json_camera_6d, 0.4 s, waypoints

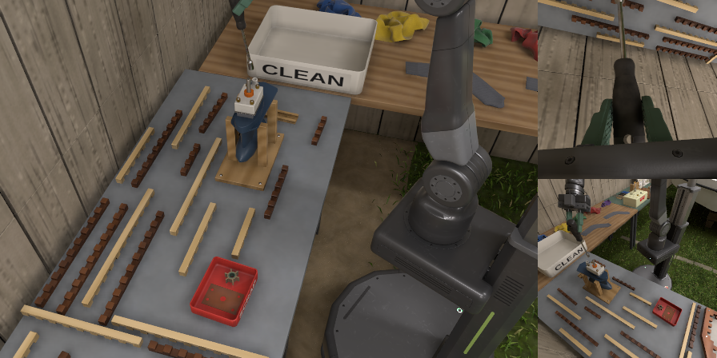R -74 -415 1206, -62 58 52, 12 73 -67, 31. Base. Camera 1115, 0 -67 -74
{"arm": {"position": [-0.074, -0.415, 1.206], "rotation": [0.774, 0.354, 0.525, 0.119, 0.733, -0.670], "gripper": 0.031}, "base": [0.000, 0.000, 0.000]}

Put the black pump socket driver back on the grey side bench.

{"arm": {"position": [-0.062, -0.315, 1.181], "rotation": [0.868, -0.059, 0.494, 0.399, 0.676, -0.620], "gripper": 0.000}, "base": [0.000, 0.000, 0.000]}
